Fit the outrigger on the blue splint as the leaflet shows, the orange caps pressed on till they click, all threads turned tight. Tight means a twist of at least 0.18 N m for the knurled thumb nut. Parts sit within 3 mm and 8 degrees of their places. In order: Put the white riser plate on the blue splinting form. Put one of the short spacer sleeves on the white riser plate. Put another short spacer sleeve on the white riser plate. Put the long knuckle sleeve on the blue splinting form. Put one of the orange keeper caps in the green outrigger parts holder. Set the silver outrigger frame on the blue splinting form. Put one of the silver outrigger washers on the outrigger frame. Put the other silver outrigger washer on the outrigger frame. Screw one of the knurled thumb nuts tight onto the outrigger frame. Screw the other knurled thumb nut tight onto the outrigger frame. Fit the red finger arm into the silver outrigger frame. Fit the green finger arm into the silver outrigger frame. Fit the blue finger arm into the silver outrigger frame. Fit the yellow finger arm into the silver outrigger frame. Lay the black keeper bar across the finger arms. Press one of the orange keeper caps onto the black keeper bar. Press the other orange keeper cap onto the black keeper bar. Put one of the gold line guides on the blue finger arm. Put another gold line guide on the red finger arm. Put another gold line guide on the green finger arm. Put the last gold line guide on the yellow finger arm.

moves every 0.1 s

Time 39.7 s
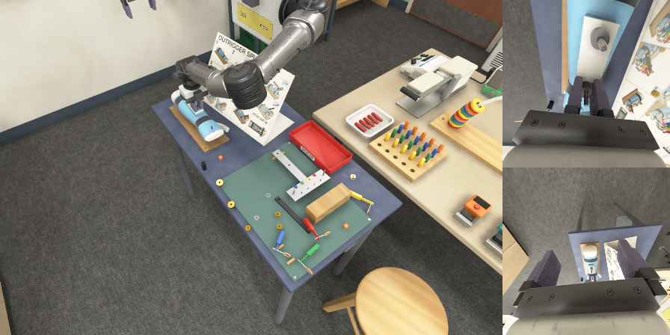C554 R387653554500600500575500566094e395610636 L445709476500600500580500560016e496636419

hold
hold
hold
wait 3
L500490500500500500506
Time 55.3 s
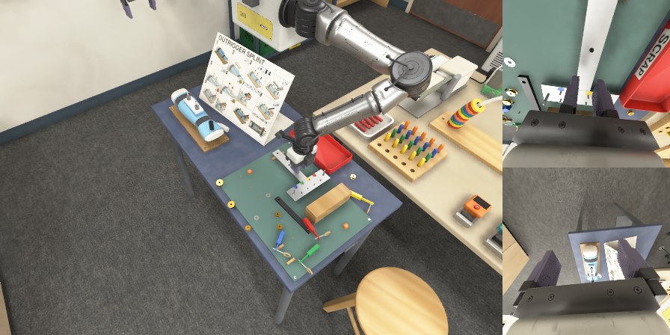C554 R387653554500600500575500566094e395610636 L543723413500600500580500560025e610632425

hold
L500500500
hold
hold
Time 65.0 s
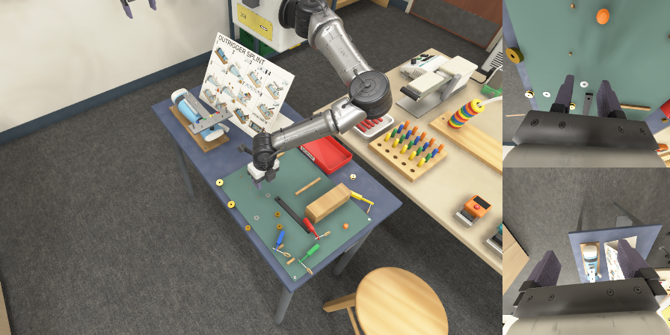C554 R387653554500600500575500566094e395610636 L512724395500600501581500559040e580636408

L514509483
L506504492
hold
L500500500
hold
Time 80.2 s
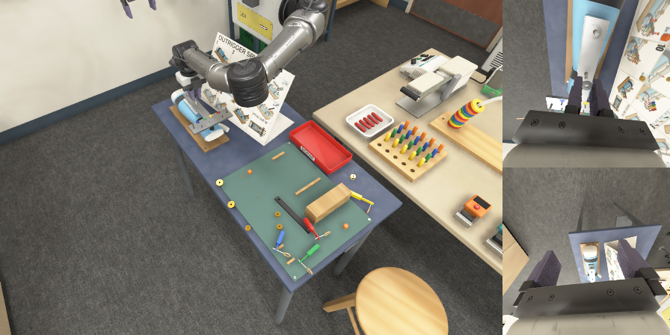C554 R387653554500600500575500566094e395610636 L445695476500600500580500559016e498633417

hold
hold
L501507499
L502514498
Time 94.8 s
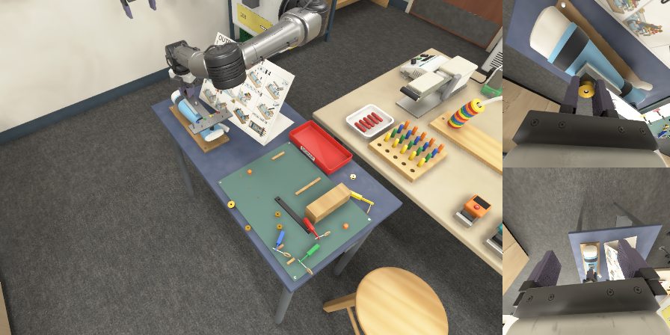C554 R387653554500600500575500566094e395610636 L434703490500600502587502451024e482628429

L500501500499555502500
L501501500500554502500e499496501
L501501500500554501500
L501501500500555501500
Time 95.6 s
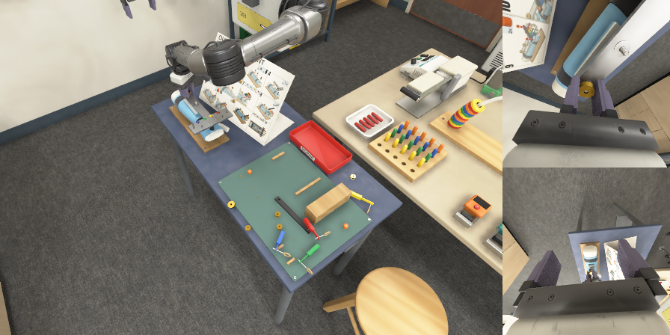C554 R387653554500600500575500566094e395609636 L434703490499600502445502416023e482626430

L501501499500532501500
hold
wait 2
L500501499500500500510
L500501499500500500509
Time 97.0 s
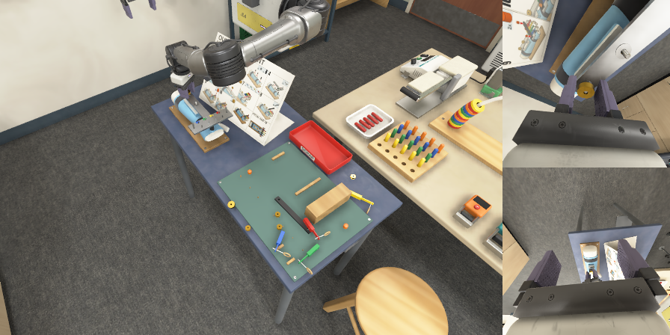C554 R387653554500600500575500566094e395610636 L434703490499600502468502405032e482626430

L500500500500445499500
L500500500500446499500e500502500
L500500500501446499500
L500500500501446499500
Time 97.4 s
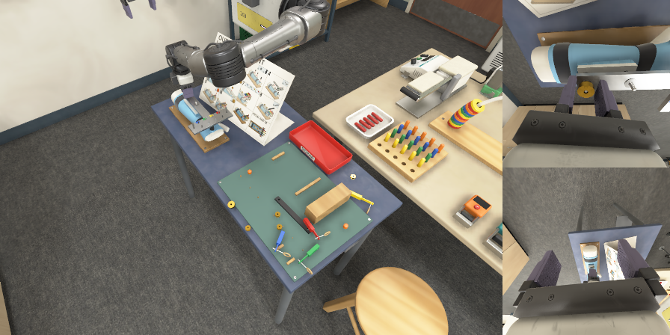C554 R387653554500600500575500566094e395610636 L434703490499600502548502412032e482628430

L501500500500446499500e500502500
L500500500500446499500
L500500500500445499500
L500500500501446499500e501503499
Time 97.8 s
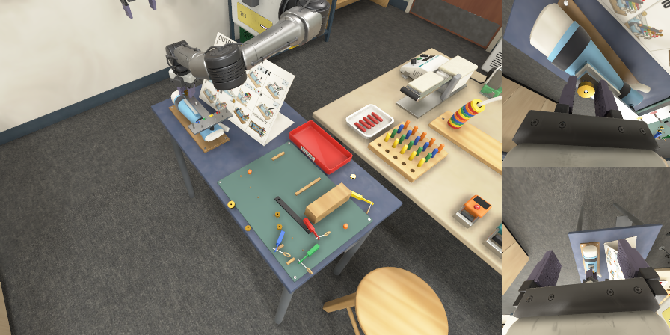C554 R387653554500600500575500566094e395610636 L434703490499600502597501475032e483629429

L500500500501446499500
L500500500500445498500
L500500500500446498500e500502500
L500500500501446499500
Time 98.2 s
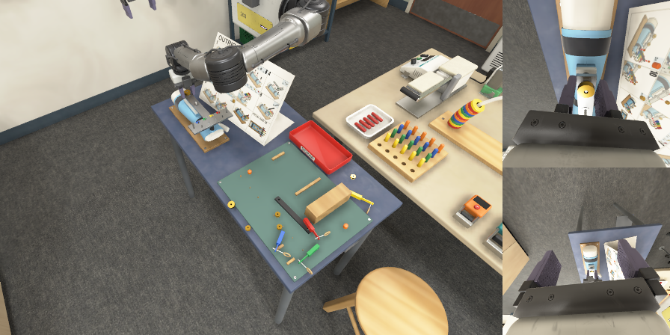C554 R387653554500600500575500566094e395610636 L434703490500600502584499554032e483631429

L500500500501446499500
L500500500500446499500
L500500500500446499500e501502499
L500500500500446499500
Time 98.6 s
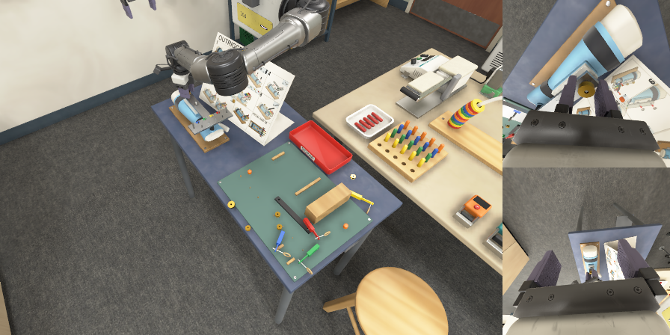C554 R387653554500600500575500566094e395610636 L434703490499600502518498598032e484633428

L500499500500446499500
L500500500501445499500
L500500500501446499500e502506499
L500500500501446499500
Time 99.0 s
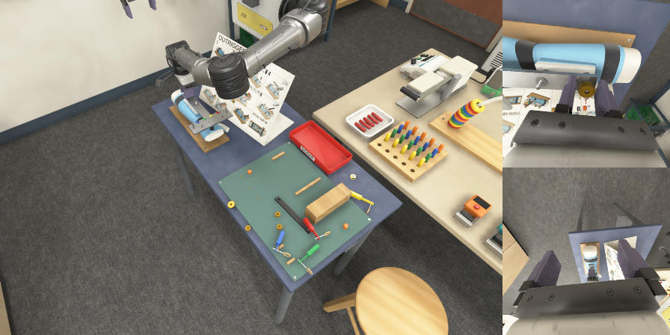C554 R387653554500600500575500566094e395609636 L434703490499600502440498580032e485636428

L500500500500446499500e501503499
L500501500500445498500
L500500500500446499500
L500499500500446499500e502505499
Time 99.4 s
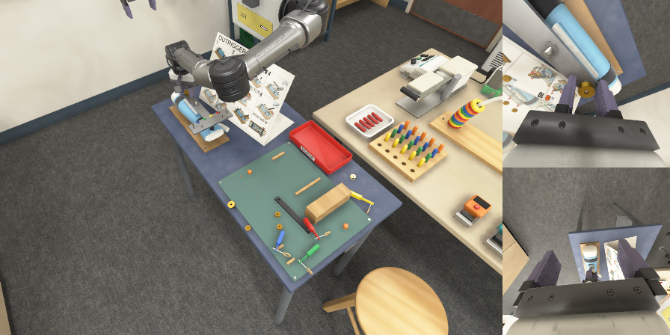C554 R387653554500600500575500566094e395610636 L434703490499600502400499510032e485638428

L500500500501458499500
L500500500501480500500
L500500500500495500500
L500500500
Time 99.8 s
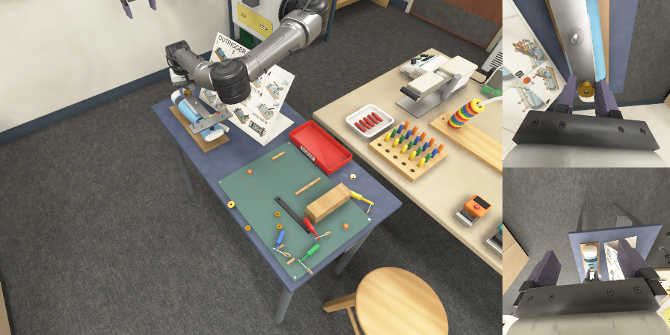C554 R387653554500600500575500566094e395610636 L434702490499600502404500472032e486639428

hold
L500500500500501500468
hold
L500500500500500500500
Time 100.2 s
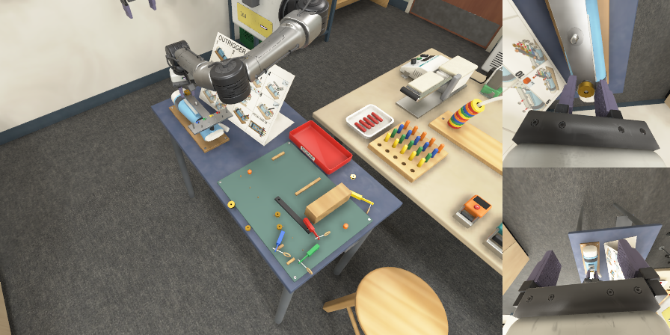C554 R387653554500600500575500566094e395610636 L434703490499600502404500472032e485639428

hold
hold
hold
L500500500500512500500
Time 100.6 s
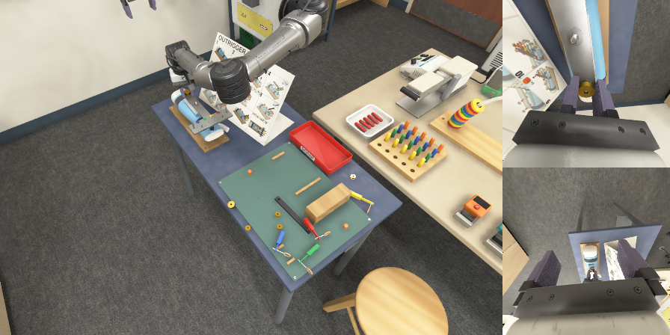C554 R387653554500600500575500566094e395610636 L434703490499600502404500472025e485639428

L500500500500534501500
L500500500500549501500e498493501
L500500500499553502500
L500500500499555502500
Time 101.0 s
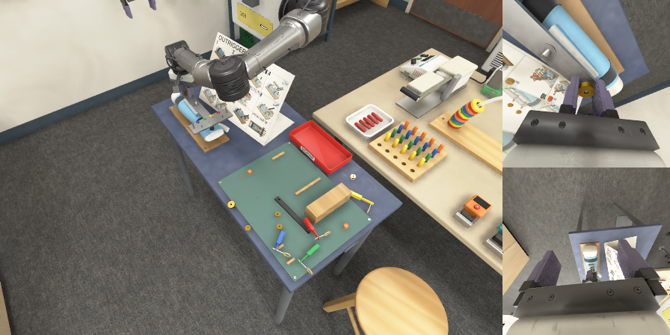C554 R387653554500600500575500566094e395609636 L434703490500600502406499535025e485637428

L501500500500555502500e498492501
L501500500500555501500
L501500500500554501500
L501500500500554501500
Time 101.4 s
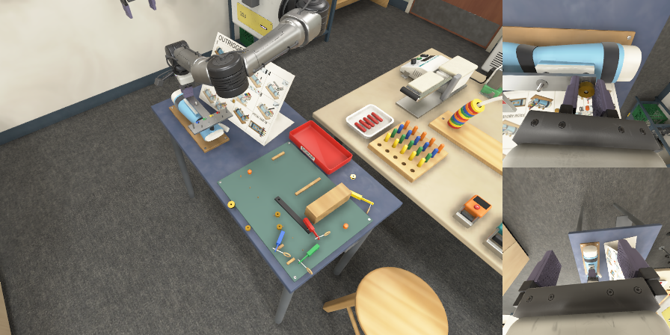C554 R387653554500600500575500566094e395610636 L434703490500600502462498593025e484635428

L501500500500554501500e499492500
L501500500500555501500
L501500500500555502500
L501500499500554502500e499494501
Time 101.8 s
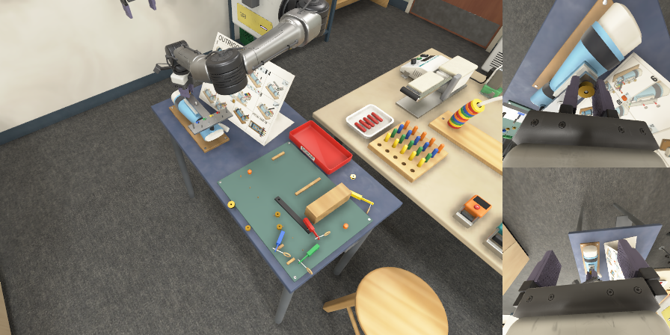C554 R387653554500600500575500566094e395610636 L434703490499600502543498590025e483632429

L501500499500554501500
L501500499499555501500
L501500499499554501500
L501500499499555501500e498495502
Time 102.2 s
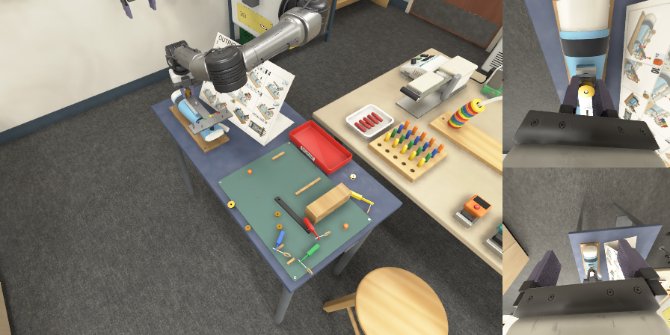C554 R387653554500600500575500566094e395610636 L434703491500600503595500530024e483631429

L501500499499554502500
L500500499499554502500
L500500499500555501500e498494501
L500500499500555501500
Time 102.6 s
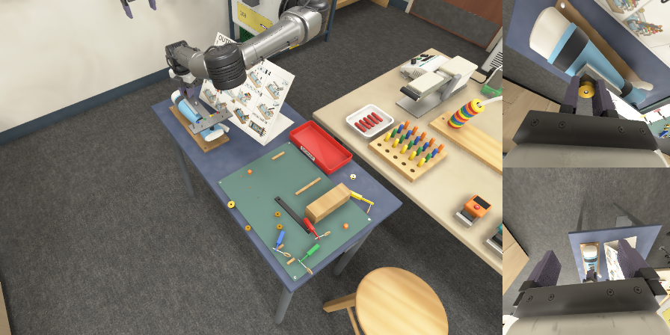C554 R387653554500600500575500566094e395610636 L434703490500600502587501451024e482628429

L500500499499554502500
L500500499499554502500
L500500500500555502500e500495500
L500500500500555501500
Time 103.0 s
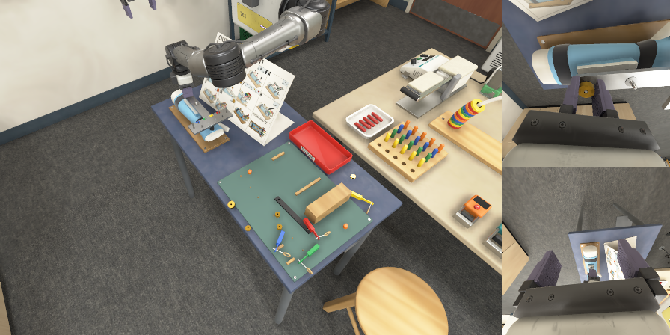C554 R387653554500600500575500566094e395610636 L434703490499600502523502403024e482627430

L500499500500554501500
L500499500500554501500e500496500
L500499500500554501500
L500499500500542501500
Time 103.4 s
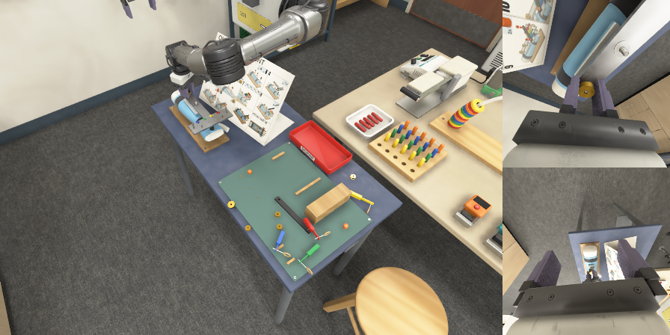C554 R387653554500600500575500566094e395609636 L434703490500600502445501417024e482626430

L500499500500521501500
hold
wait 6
L500499500500500500510
L500499500500500500508
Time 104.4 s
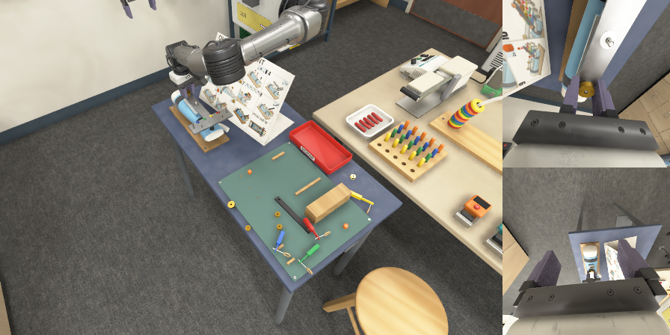C554 R387653554500600500575500566094e395609636 L434703490499600502430501428024e482626430

hold
hold
hold
hold
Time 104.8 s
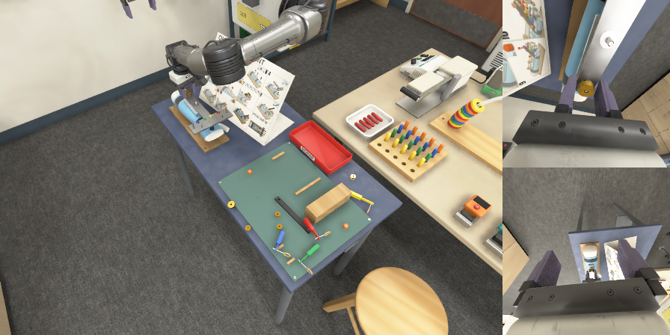C554 R387653554500600500575500566094e395609636 L434703490499600502430501428032e482626430

L501500500500488500500
L500500500500466499500e500499500
L500500500501451499500
L500500500501446499500
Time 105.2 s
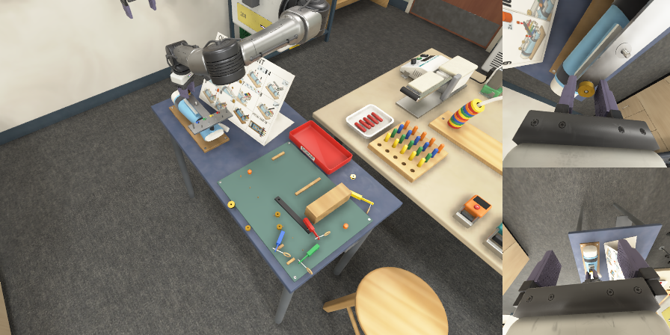C554 R387653554500600500575500566094e395610636 L434703490499600502467502406032e482626430

L500500500500445499500e500502500
L500500500500446498500
L500500500500446499500
L500500500500446499500e501502499
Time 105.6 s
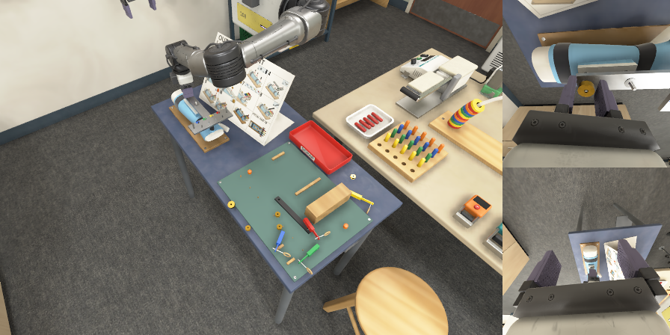C554 R387653554500600500575500566094e395610636 L434703490499600502547502412032e482628430

L500500500501446499500
L500500500501446499500e501502499
L500500500500445499500
L500500500500445499500
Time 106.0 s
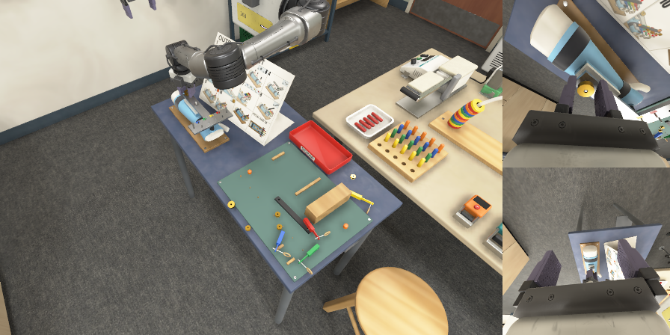C554 R387653554500600500575500566094e395610636 L434702490499600502597501475032e483629429

L500500500501446499500e501502499
L501500500501446498500
L500500500500446498500
L500500500500446499500
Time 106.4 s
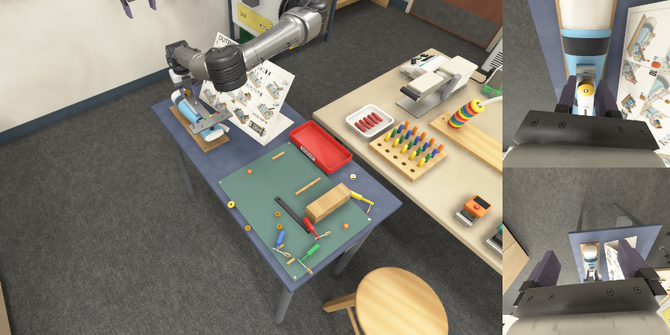C554 R387653554500600500575500566094e395610636 L434703490500600502584499554032e483630429

L500500500500446499500e501503499
L500500499500446499500
L500500500501446499500
L500500500501445499500e502503498
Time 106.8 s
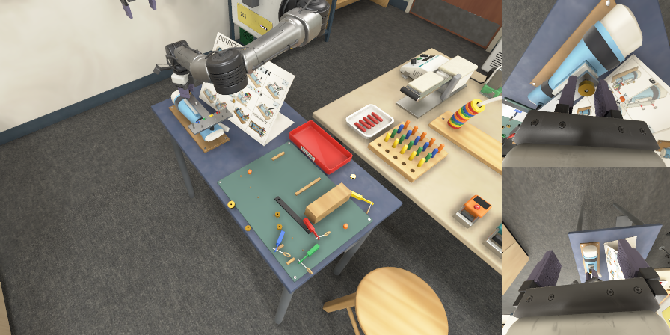C554 R387653554500600500575500566094e395610636 L434702490499600502518498598032e484633428

L500500500500445499500
L500500501500446499500
L500500501501446499500
L500500500501446499500e502506499
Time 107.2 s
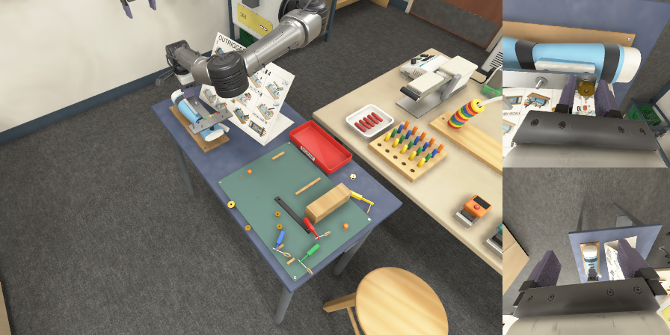C554 R387653554500600500575500566094e395610636 L434703490499600502440498580032e484635428

L500500500500446499500
L500500500500445499500e501506500
L500501500501445499500
L500500500501446499500e502506499
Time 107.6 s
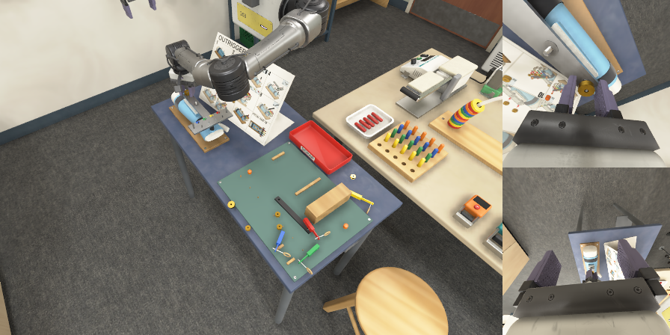C554 R387653554500600500575500566094e395610636 L434702490499600502401499511032e485638428

L500500500500458499500
L500500500500480499500
L500500500500495500500
hold
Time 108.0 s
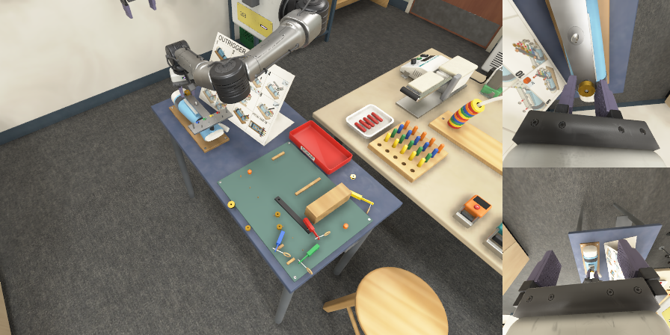C554 R387653554500600500575500566094e395610636 L434703490499600502404500472032e485639428

hold
L500500500500500500468
hold
hold
hold
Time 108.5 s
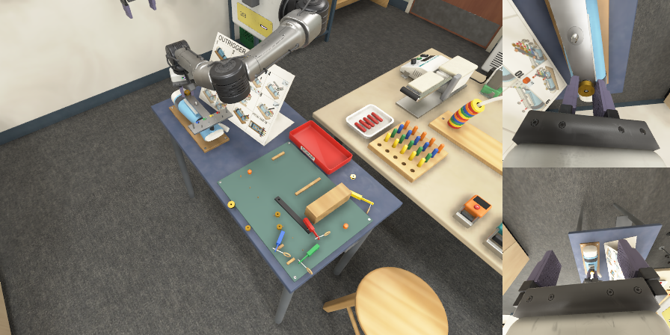C554 R387653554500600500575500566094e395610636 L434702490499600502404500472025e485639428

hold
hold
L500500500500513500500
L500500500500535500500
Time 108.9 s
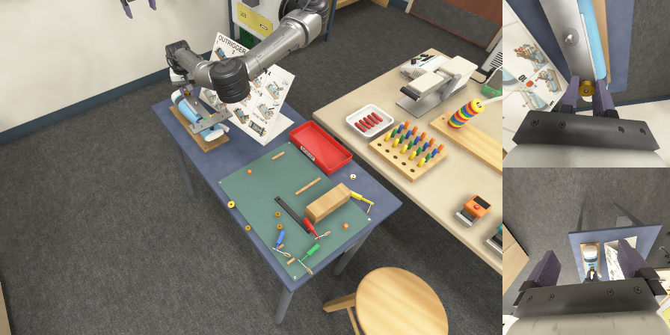C554 R387653554500600500575500566094e395610636 L434702490499600502401500487025e485639428

L500500500500549501500e498493501
L500500500500553501500
L500500500500554502500e498493501
L500500500500555502500
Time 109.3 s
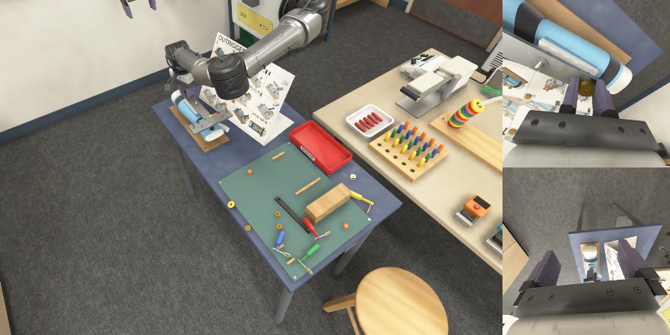C554 R387653554500600500575500566094e395610636 L434703490500600502422498562025e484636428

L500500500500555502500
L500500500500554502500e499492500
L500500500500554502500
L500500500500555501500
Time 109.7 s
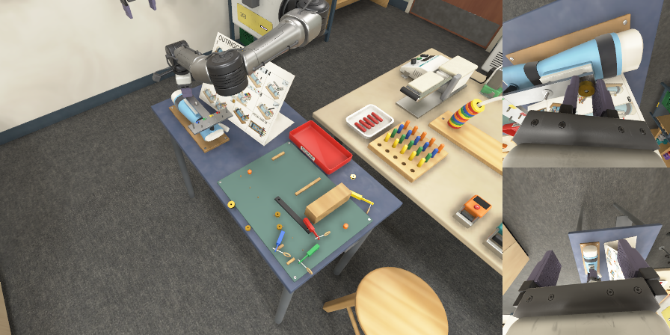C554 R387653554500600500575500566094e395610636 L434703490500600502493498600025e484633428

L500500500500555501500e498495502
L500500500500554502500
L500500500500554502500
L500500500499554501500e498494502
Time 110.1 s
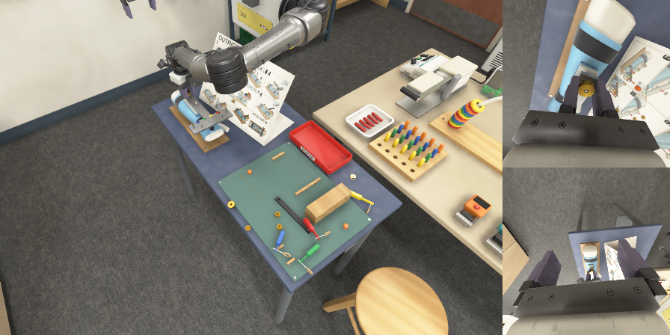C554 R387653554500600500575500566094e395610636 L434703490499600503568498573025e483632429

L500500500499555501500
L500500500499555502500
L500500500500554502500
L500500500500554502500e498494501
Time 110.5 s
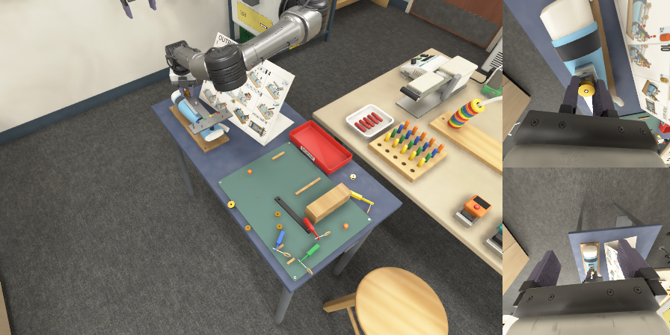C554 R387653554500600500575500566094e395609636 L434703490500600502600500500025e483630429

L500500500500554502500
L500500500499555502500
L500500500499555502500
L500500500500555502500e499496501
